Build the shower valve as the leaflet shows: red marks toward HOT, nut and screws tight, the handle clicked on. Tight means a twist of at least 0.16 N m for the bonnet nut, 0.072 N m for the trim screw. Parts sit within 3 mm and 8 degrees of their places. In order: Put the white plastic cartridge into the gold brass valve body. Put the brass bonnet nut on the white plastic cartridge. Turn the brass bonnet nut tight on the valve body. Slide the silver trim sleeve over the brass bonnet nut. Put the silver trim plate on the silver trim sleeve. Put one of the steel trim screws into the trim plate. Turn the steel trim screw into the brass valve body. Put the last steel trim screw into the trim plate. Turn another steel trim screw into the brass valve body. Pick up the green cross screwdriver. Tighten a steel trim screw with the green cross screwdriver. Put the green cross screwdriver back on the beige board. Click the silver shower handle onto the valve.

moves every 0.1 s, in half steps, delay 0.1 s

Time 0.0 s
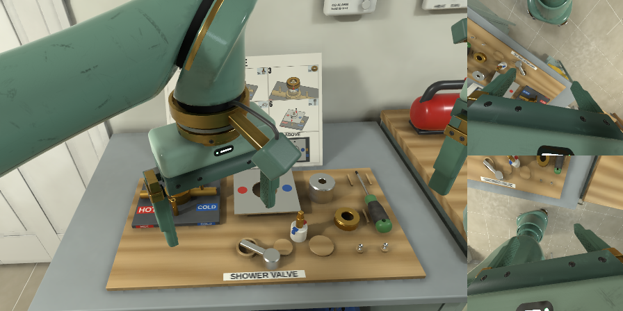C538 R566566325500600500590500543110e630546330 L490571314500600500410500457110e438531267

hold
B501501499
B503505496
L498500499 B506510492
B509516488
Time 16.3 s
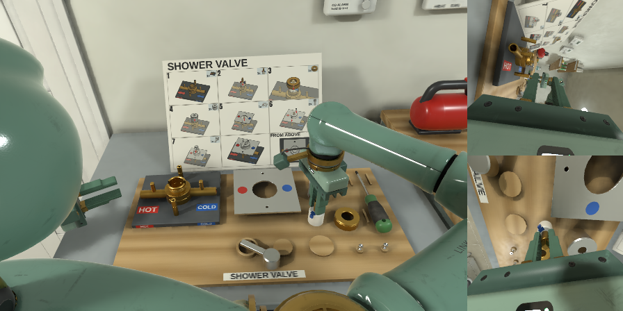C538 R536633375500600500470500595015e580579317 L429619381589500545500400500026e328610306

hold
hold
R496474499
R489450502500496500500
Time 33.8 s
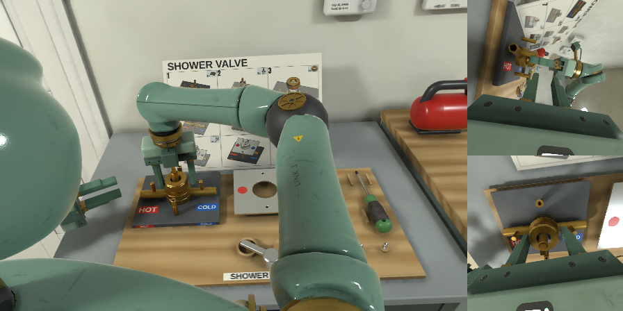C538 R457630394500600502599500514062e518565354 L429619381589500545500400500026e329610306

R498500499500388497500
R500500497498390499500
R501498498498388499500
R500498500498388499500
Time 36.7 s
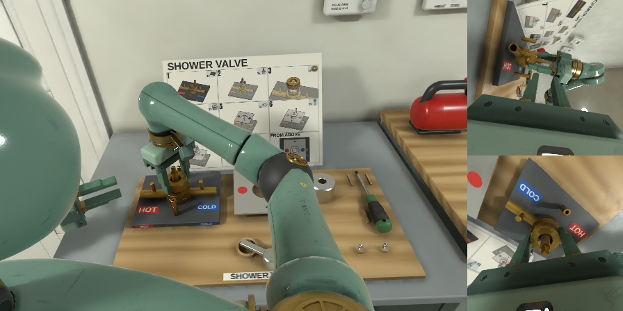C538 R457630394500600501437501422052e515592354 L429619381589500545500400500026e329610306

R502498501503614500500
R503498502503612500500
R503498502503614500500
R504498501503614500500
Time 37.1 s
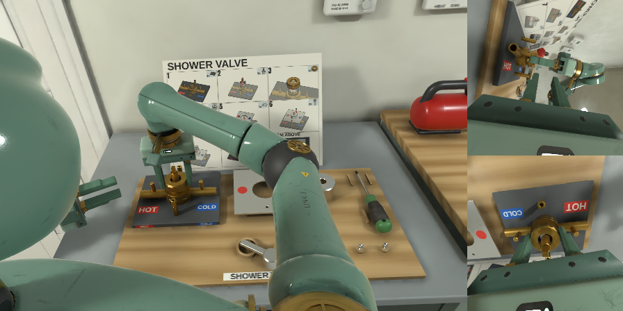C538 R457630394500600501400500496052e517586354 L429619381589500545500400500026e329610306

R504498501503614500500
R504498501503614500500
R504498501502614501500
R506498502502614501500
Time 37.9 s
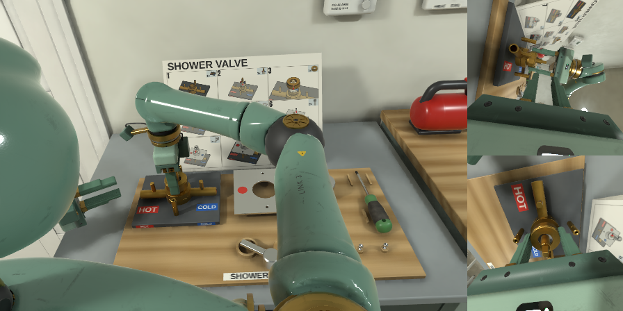C538 R456630394500600500502500600052e518575355 L429619381589500545500400500026e329610306

R507500498504614501500
R507500498503612500500
R507500498503610500500
R508500496501612498500
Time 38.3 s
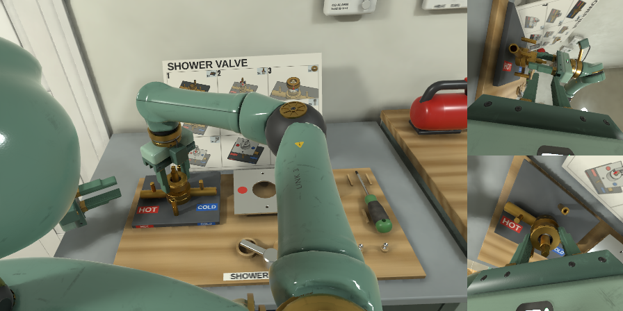C538 R456630394499600501574500567052e518569355 L429619381589500545500400500026e329610306

R506500495501614498500
R506500495501614498500
R506500495501612498500
R504500495501612498500
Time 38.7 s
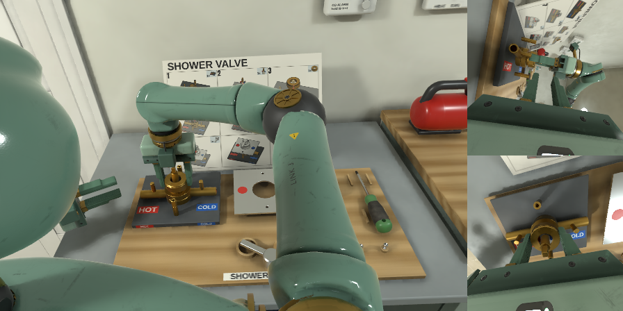C538 R457630395499600501600501492052e517563354 L429619381589500545500400500026e329610306

R504500495501604498500
R504500495501570498500
hold
hold
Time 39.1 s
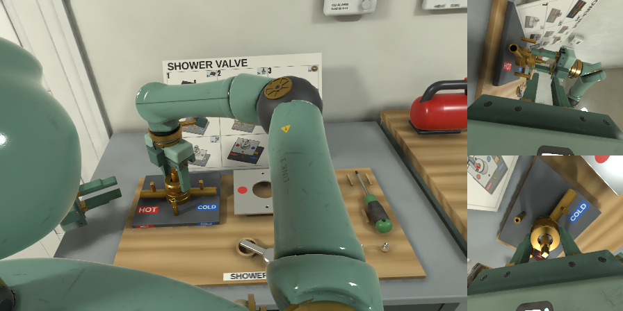C538 R457630394500600501573501431052e514558353 L429619381589500545500400500026e329610306

hold
R504498495501500498515
R504498495501500498510
hold
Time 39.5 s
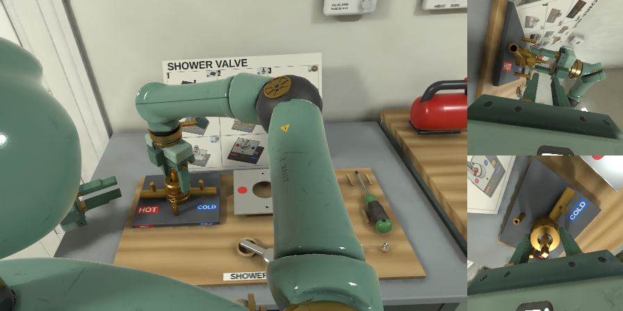C538 R457630394500600501571501430067e514558353 L429619381589500545500400500026e329610306

R500500500
R500500500500476500500
R500500500498434499500
R501500498498402499500
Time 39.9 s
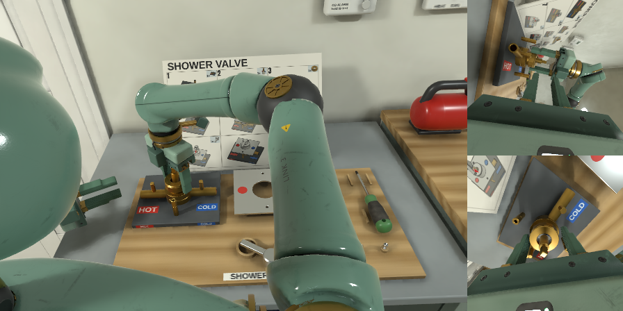C538 R457630394500600502575501434062e515558353 L429619381589500545500400500026e329610306

R501500498498390499500
R500500500498388499500
R500498500498390499500
R498498499500390500500
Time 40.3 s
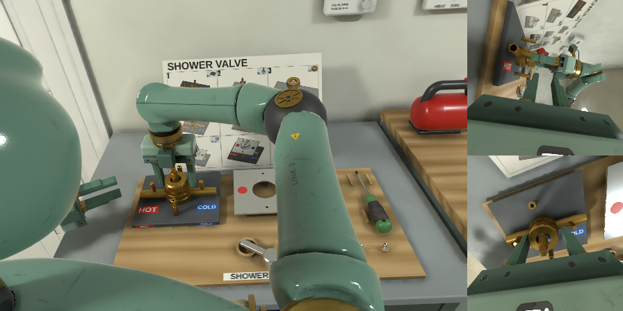C538 R457630394500600501600500504062e517565354 L429619381589500545500400500026e329610306

R500500497500388500500e505524504
R501500498498390499500
R500500500500388497500
R500500500500390497500
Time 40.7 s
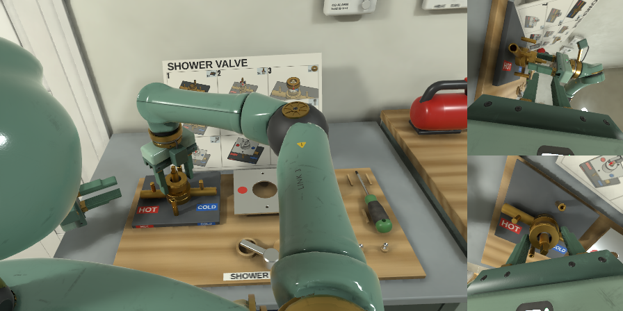C538 R457630394500600501566499575062e518570355 L429619381589500545500400500026e329610306

R501500498498390499500
R501498498498388499500
R500500500500388500500
R498500499500390500500
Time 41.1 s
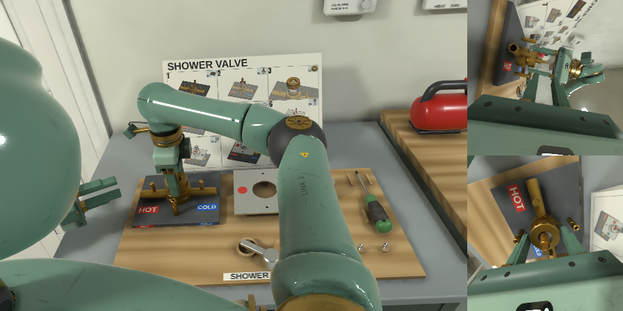C538 R457630394500600501490499600062e519577355 L429619381589500545500400500026e329610306

R500500497498390499500
R500498500500388497500
R500498500501388498500
R500500497500390500500
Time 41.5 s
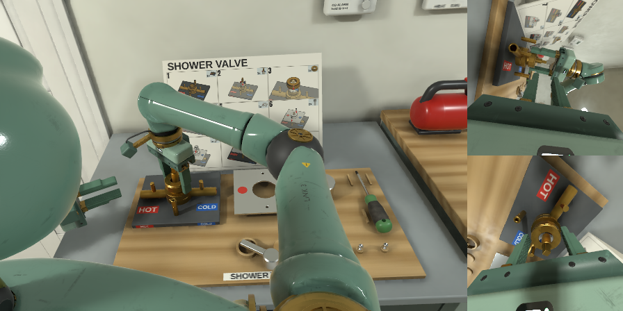C538 R457630394500600501428500570062e518583355 L429619381589500545500400500026e329610306

R501500498498390499500
R500500500498388499500
R498500499498388499500
R498498499501390498500
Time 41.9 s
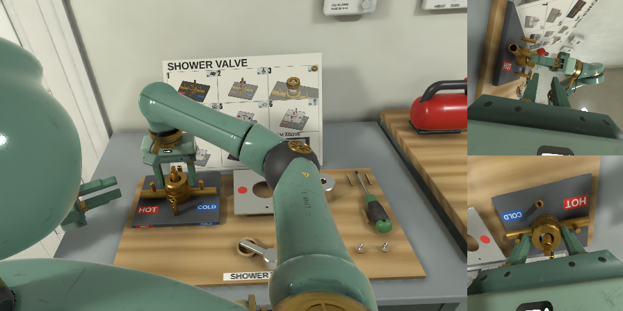C538 R457630394500600501400500496062e517588354 L429619381589500545500400500026e329610306

R500498500501390498500
R501500498500414500500
R501500498500454500500
hold
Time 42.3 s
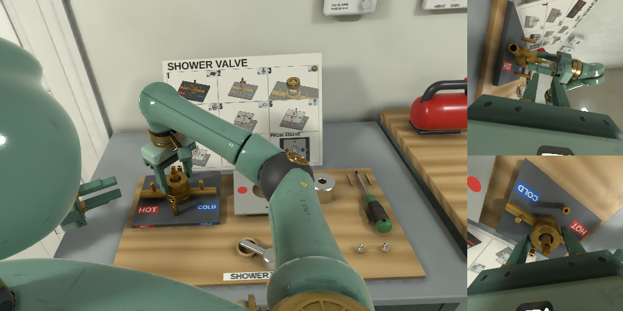C538 R457630394500600501437501422062e515593353 L429619381589500545500400500026e329610306

hold
R498498499500502500460
R498498499500500500460
R502498501500500500460
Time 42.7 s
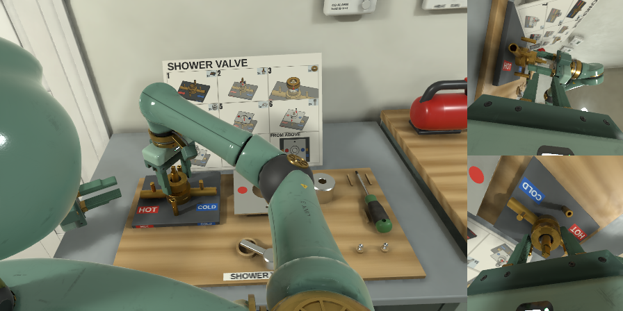C538 R457630394500600502441501419059e515594353 L429619381589500545500400500026e329610306

R502498501500500500490
R502498501500508500490
R502498501500546500490
R502498501500588500500
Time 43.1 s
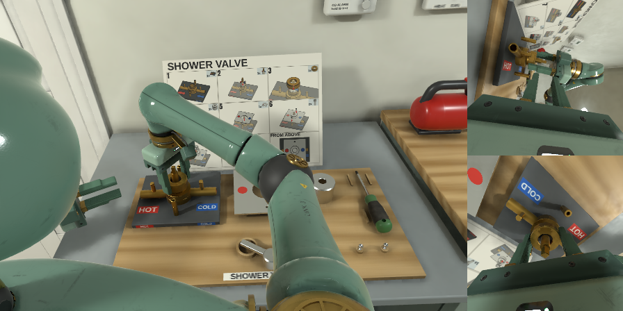C538 R457630394500600501440501420053e515593353 L429619381589500545500400500026e329610306

R502498501502608501500
R502498501502612501500
R502498501502614501500
R503498502502612501500
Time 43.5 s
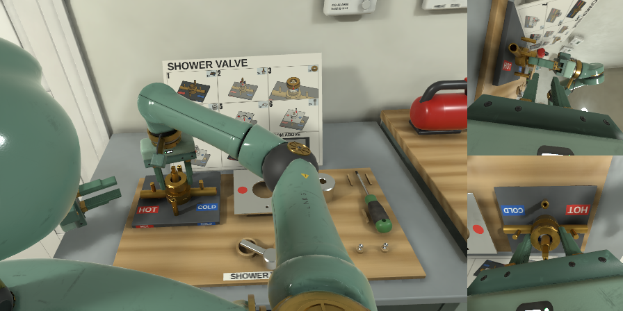C538 R457630394500600501401500487053e517588354 L429619381589500545500400500026e329610306

R503498502502612501500
R504500501502614501500
R504500501502614501500
R506500502502614501500
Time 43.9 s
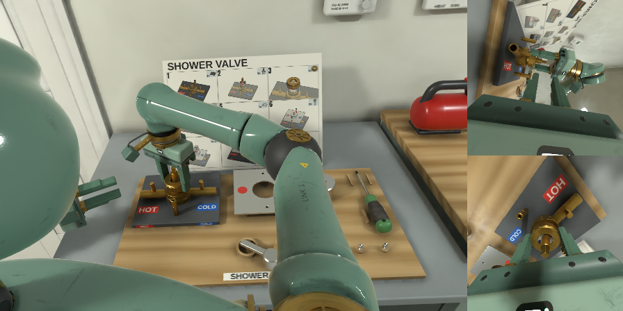C538 R456630394500600501422500562053e518582355 L429619381589500545500400500026e329610306

R506500502504614501500
R507498500504612501500
R507498500503614500500
R506500499503614500500
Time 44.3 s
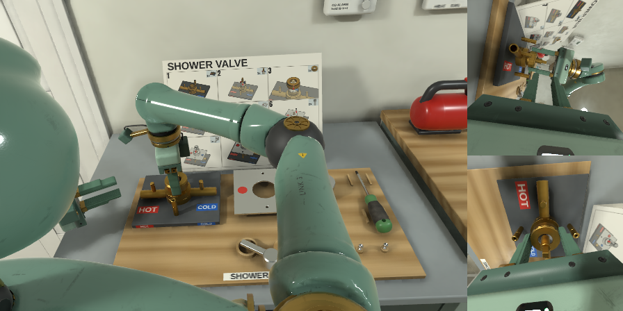C538 R456630394500600501492499600053e518576355 L429619381589500545500400500026e329610306

R507500498503612500500
R507500498503612500500
R507500498503614500500
R508500496503614500500
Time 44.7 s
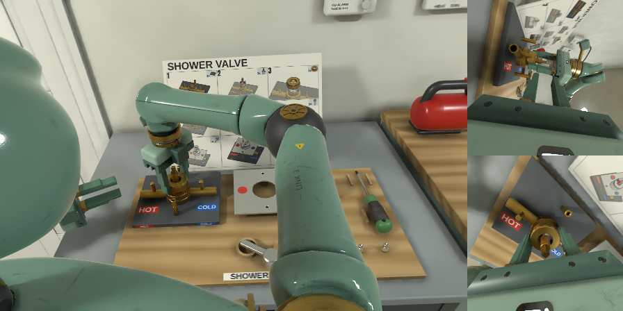C538 R456630394499600501566500575053e518571355 L429619381589500545500400500026e329610306

R506500495501614498500
R506500495500612500500
R506500495500612500500
R505500496500614500500
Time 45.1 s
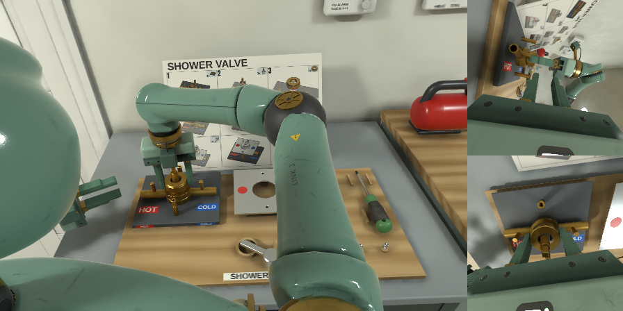C538 R457630395499600502600501503053e517565354 L429619381589500545500400500026e329610306

R505500496500612500500
R504500495500606500500
R504498495500568500500
R504498495500528500500
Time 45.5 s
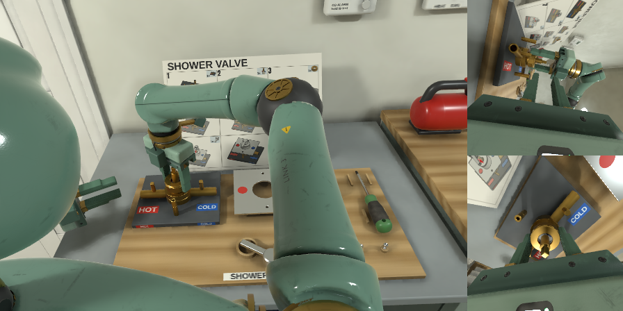C538 R457630394500600501575501434053e515559353 L429619381589500545500400500026e329610306

hold
hold
R504498495500500500514
R504498495500500500509
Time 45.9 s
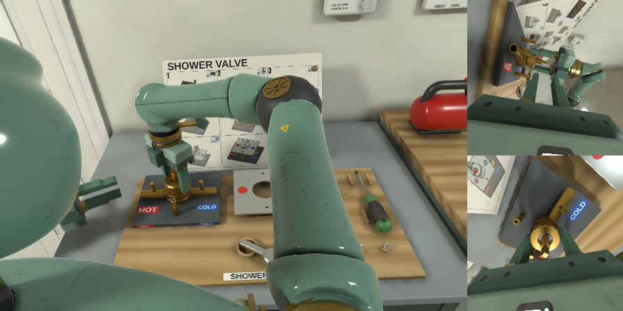C538 R457630394500600501571501430053e514558353 L429619381589500545500400500026e329610306

hold
hold
R500500500500494500500
R500500500500456500500
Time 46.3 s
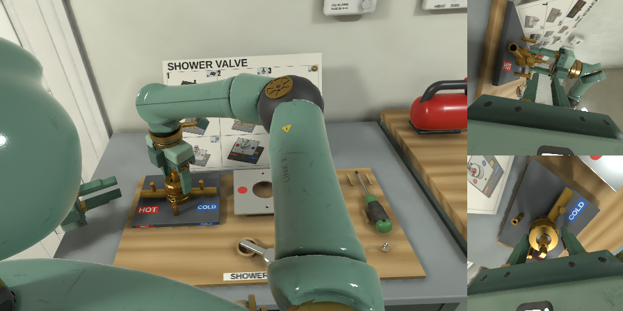C538 R457630394500600501571501430062e515558353 L429619381589500545500400500026e329610306

R500500500500414500500
R500500500498392499500
R500500500498390499500
R500500500498388499500
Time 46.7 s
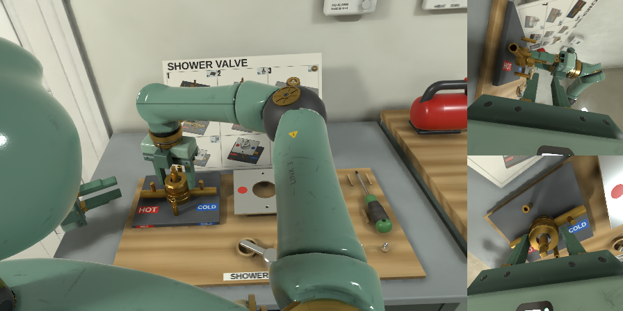C538 R457630394500600501599500483062e516562354 L429619381589500545500400500026e329610306

R501500498498388499500
R501500498498388499500e506524502
R500498497500388500500
R498498499501388498500
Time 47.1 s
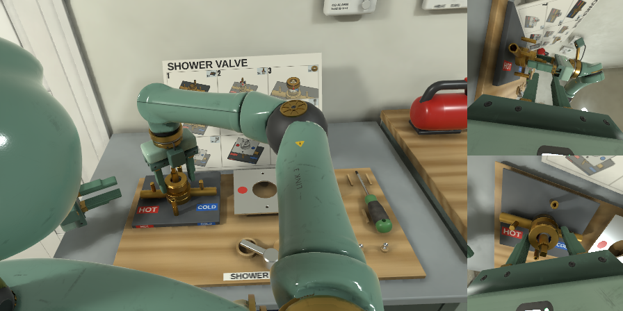C538 R457630394500600501580499560062e518569355 L429619381589500545500400500026e329610306

R500500500501388498500
R500500500498388499500
R501500498498390499500
R500500497500388497500
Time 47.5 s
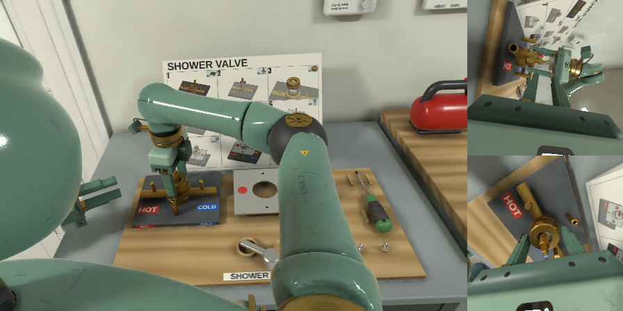C538 R457630394500600501511499599062e519575355 L429619381589500545500400500026e329610306

R500498500501388498500
R498498499498390499500
R501500498498390499500
R501500498498390499500
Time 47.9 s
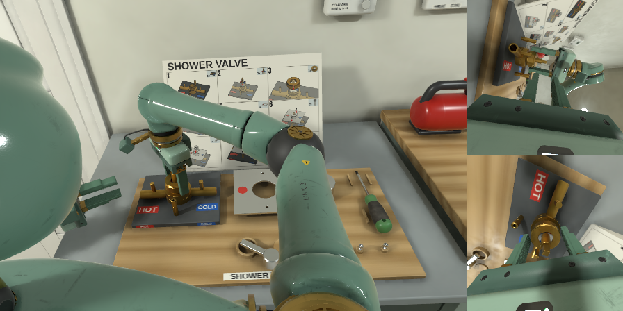C538 R457630394500600501436499577062e518581355 L429619381589500545500400500026e329610306

R500500500500388500500
R498500499501390498500
R498500499501388498500
R500498500498388499500
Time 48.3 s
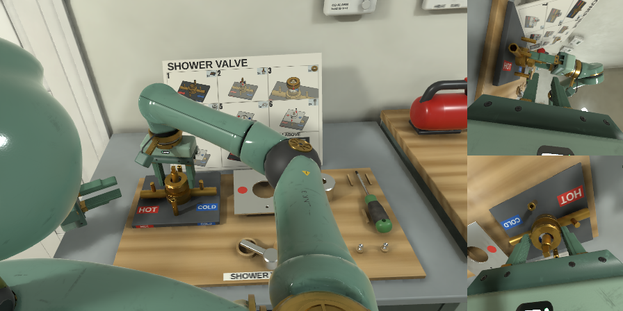C538 R457630394500600501401500516062e517587354 L429619381589500545500400500026e329610306

R500498500498390499500
R501500498500390497500
R501500498501396498500
R500500497500432500500
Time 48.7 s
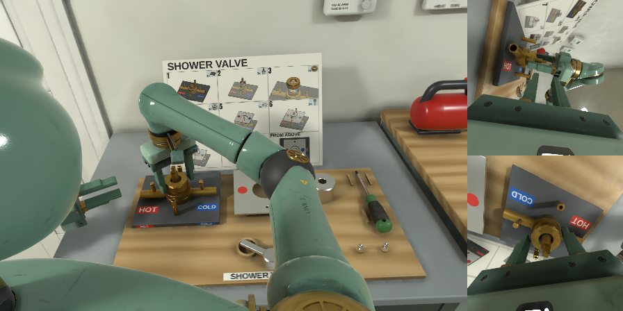C538 R457630394500600501420501440062e516592354 L429619381589500545500400500026e329610306

hold
R500498500
R500498500
R500498500500500500493
hold
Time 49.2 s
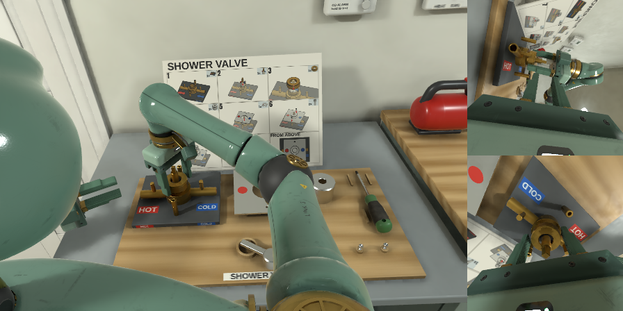C538 R457630394500600501441501419062e515594353 L429619381589500545500400500026e329610306

R500498500500500500493
hold
hold
hold
R502498501500526500493
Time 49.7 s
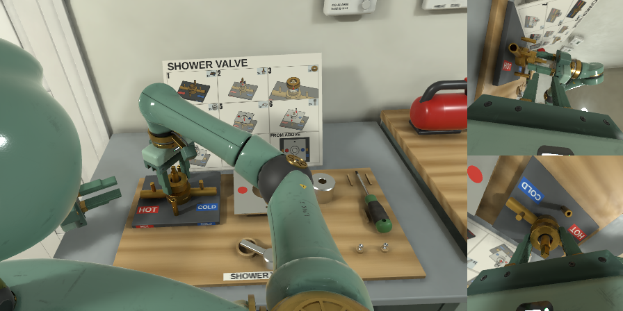C538 R457630394500600501442501419053e515594353 L429619381589500545500400500026e329610306

R503498500502568501504
R503498500502600501500
R503498500502610501500
R502498501502614501500
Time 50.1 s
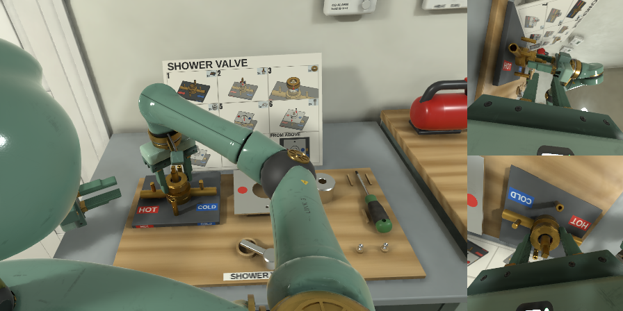C538 R457630394500600501414501448053e516591354 L429619381589500545500400500026e329610306

R502498501502614501500
R504498501502614501500
R504498501502614501500
R504498501502614501500
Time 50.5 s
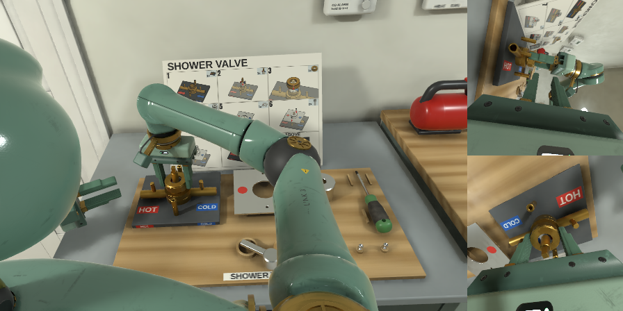C538 R457630394500600501404500527053e518585355 L429619381589500545500400500026e329610306

R504498501502614501500
R504498501502614501500
R506498499502614501500
R506498499504614501500
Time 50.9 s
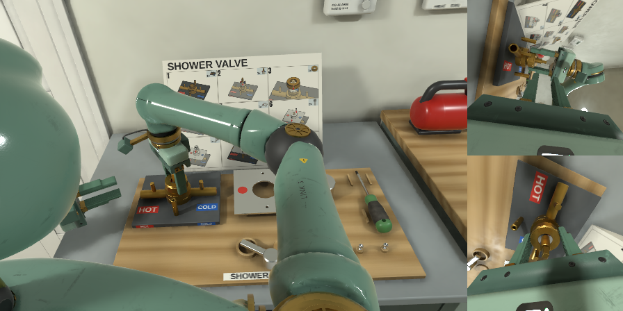C538 R456630394500600501453500588053e518579355 L429619381589500545500400500026e329610306

R506498499503612500500
R506498499503612500500
R507498498503614500500
R507498498503614500500
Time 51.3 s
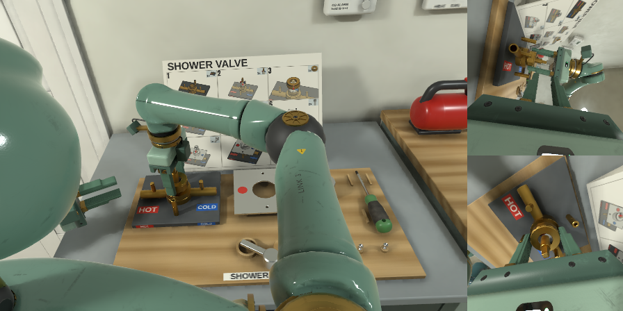C538 R456630394500600501522499598053e518573355 L429619381589500545500400500026e329610306

R507498498503614500500
R505498496501614498500
R505498496500612500500
R505498496500612500500
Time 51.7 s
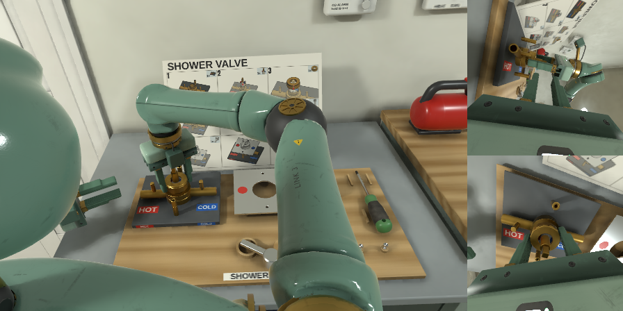C538 R456630394500600502591500542053e517567355 L429619381589500545500400500026e329610306

R505498496500614500500
R505498496500616500500
R504498498500616500500
R506498499501594498504
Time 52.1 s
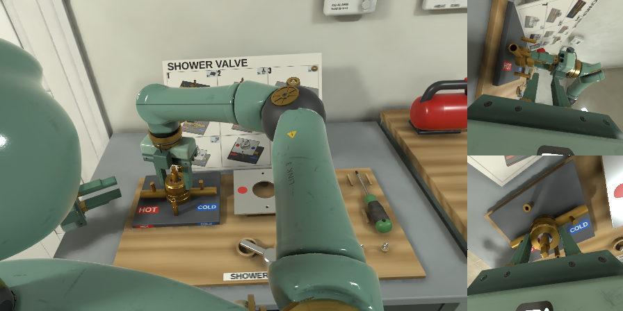C538 R456631394499600501594501465053e516561354 L429619381589500545500400500026e329610306

R506498499501550498504
hold
R506498499500502500504
hold
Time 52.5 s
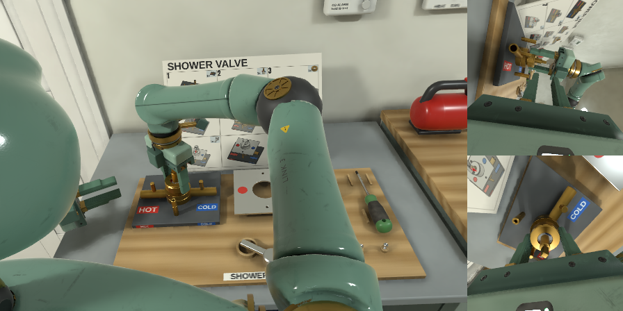C538 R457631394500600501571501430053e515558353 L429619381589500545500400500026e329610306

hold
hold
hold
R504498498501500498514
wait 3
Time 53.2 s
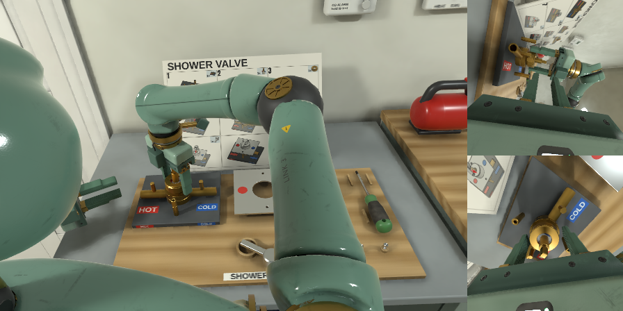C538 R457630394500600502571501430066e515558353 L429619381589500545500400500026e329610306

hold
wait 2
R501500498498454499500
R500500500498408499500
R500500500498388499500
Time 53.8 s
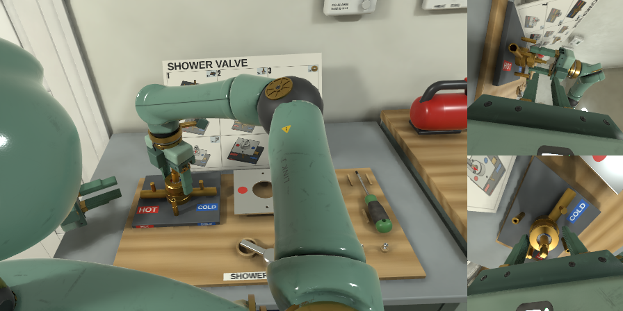C538 R457630394501600501579500439066e515559353 L429619381589500545500400500026e329610306

R500498500498386499500
R501498498498386499500
R501500498500386500500
R501500498498386499500
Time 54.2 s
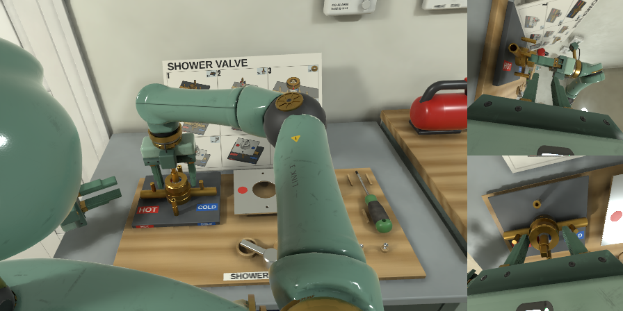C538 R457630394500600501599499516066e517566354 L429619381589500545500400500026e329610306

R500500500498394499500e502522501
R498500499500434500500
R498498499500474500500
hold
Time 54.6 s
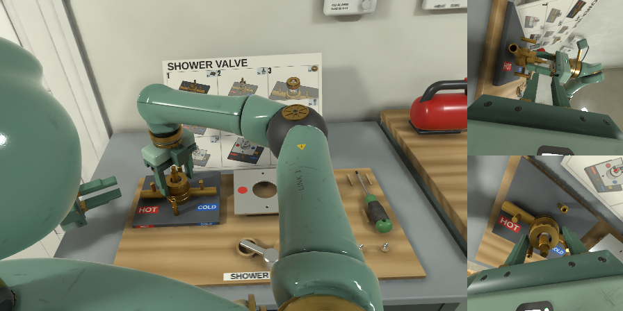C538 R457631394500600501567499574066e518571355 L429619381589500545500400500026e329610306

hold
R501500498
R501500498500500500493
hold
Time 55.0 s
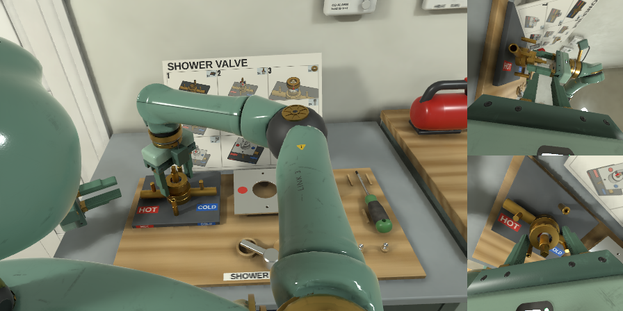C538 R457630394500600501564499577066e518571355 L429619381589500545500400500026e329610306

R500498500500500500493
hold
R502498501500502500493
hold
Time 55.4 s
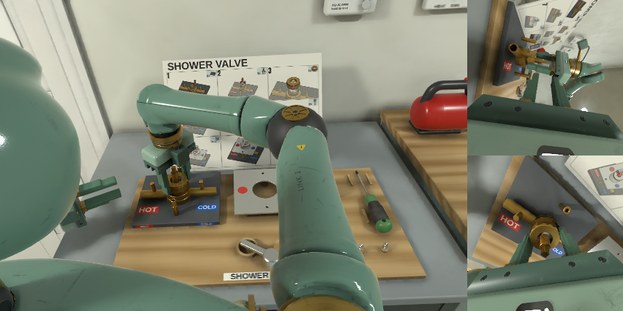C538 R457631394500600501563499577053e518571355 L429619381589500545500400500026e329610306

R502498501503526500500
R502498501503568500500
R502498501503602500504
R502498501503616500500
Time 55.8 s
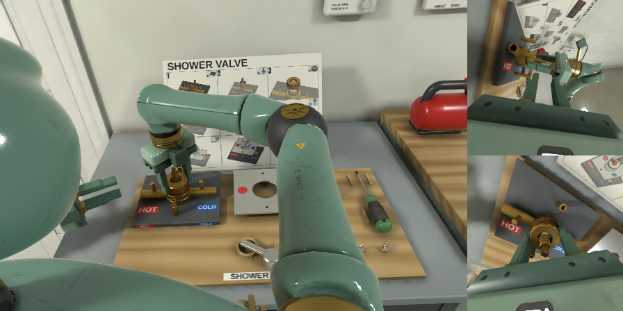C538 R457631394500600501578500562053e518570355 L429619381589500545500400500026e329610306

R502498501502620501500
R503498500503618500500
R504498501503620500500
R503498500501620498500
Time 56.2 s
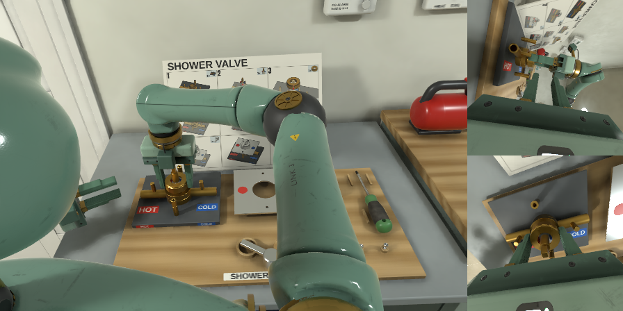C538 R457631394500600501599501486054e517564354 L429619381589500545500400500026e329610306

R504498498501594498500
R504498498501550498500
hold
hold
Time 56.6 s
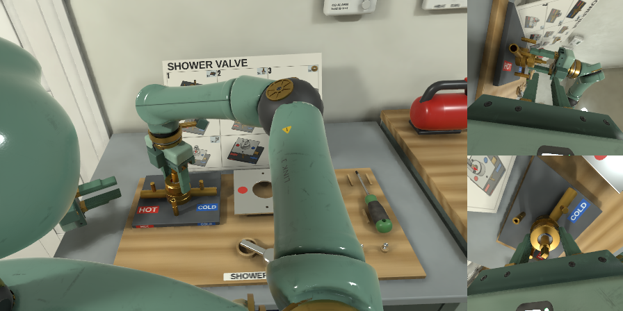C538 R457631394500600502572501430053e515559353 L429619381589500545500400500026e329610306

R504498498500500500514
hold
hold
hold
